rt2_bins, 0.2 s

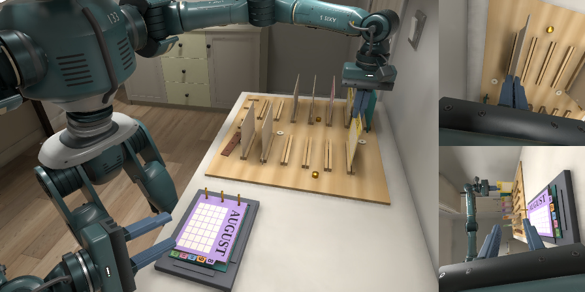R 470 -156 125, 19 97 -15, 21 -19 -96, 40. L 602 388 145, -1 -3 -100, -93 -36 2, 1. Base. Camera 768 -346 521, -54 62 -56, 78 63 -6

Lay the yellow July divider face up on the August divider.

0 119 150 150 132 97 135 162 124 120 160 115 135 122 254 128 128 128
